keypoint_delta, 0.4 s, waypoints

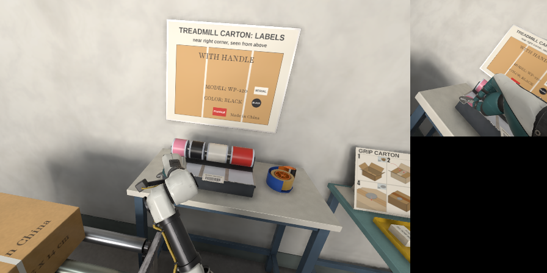R -109 387 592, -20 77 60, -22 -63 74, 0, tips 14 39 125, 17 50 125, 7 45 64, -10 42 58, -22 41 52. Base. Head -42 16. Camera 526, 3 37 93, 100 -9 0

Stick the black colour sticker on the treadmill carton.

R435513478444500464434501460t500508498i501493497m500500500r500499500l501499501 B500500500 E500500
